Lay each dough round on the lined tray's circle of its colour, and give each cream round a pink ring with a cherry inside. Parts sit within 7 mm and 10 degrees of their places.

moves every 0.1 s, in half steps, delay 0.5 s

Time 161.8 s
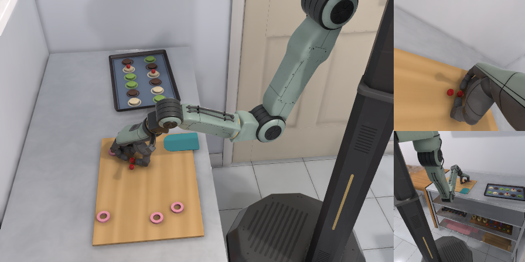C542 R446746493497600501408497539011t522535628i523578630m508552590r486548580e552722512

Rt500504500i500495500
Rt500499500i500499500
R500504500t500500499i500499499m500500498r500500498
R500500500i500500499m500500497r500500497
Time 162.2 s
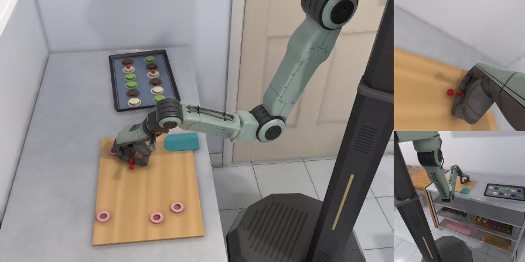C542 R446746493497600501408497539006t522537629i524572630m508552590r486548580e552722512

R500494500t500501500i500498500m500500497
R500482500m500500497r500500498
R501472504t500502500
R502468518
R504466534
R508472556
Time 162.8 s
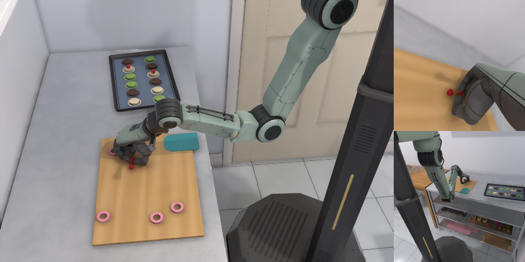C542 R446745493498600501408497539005t522538628i524571630m508552587r487549577e552722512

R512480573
R514490589500502500500
R515496601
R516500605
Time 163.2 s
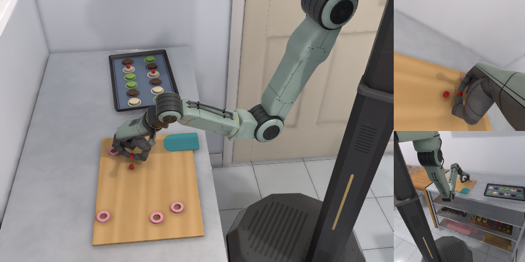C542 R446739495497600501408497539004t522538629i524570631m508552585r487549576e550721512

R516500603
R516500603
R516500603502502500500
R516500603
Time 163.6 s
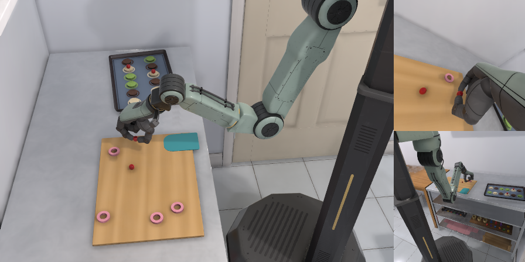C542 R449736513497600501408497539004t522538629i524570631m508552585r487549576e554723519

R516500605
R516500605
R516500603
R516500603
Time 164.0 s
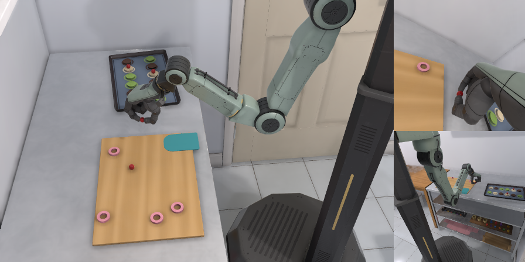C542 R452735537497600501408497539004t522538629i524570631m508552585r487549576e557724526

R515500601500502500500
R512502590
R511506578
R509510560
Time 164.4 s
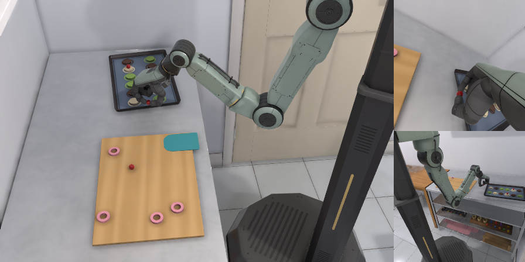C542 R456736560498600501408498540004t522538629i524570631m508552585r487549576e557724533

R506514542
R504514524502502500500
R502512510
R500508502
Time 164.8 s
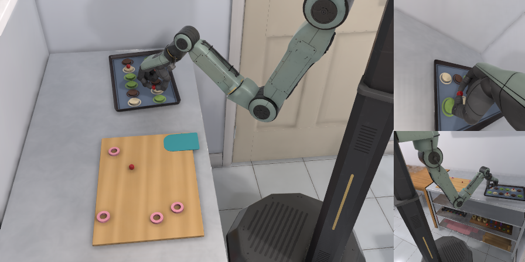C542 R459736582498600500409498540004t522538629i524570631m508552585r487549576e555722540

hold
hold
hold
R500514500
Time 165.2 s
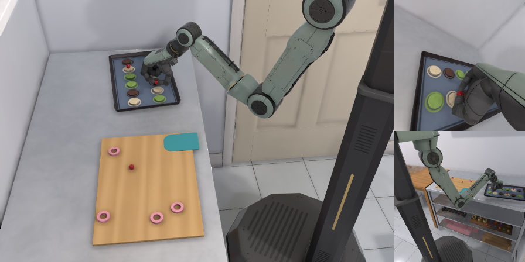C542 R460739590498600501409498541004t522538629i524570631m508552585r487549576e556722542

R502526500
R502526500
R500516500t501502499
R498508500t500501500i500499500
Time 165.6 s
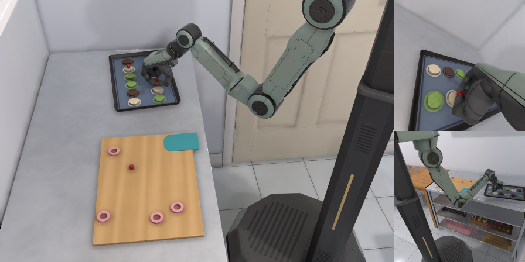C542 R460740590498600501409498541004t522538629i524570631m508552585r487549576e556722541

Rt500499500i500501500
hold
Rt500499500i500501500
Rt500498500i500502500
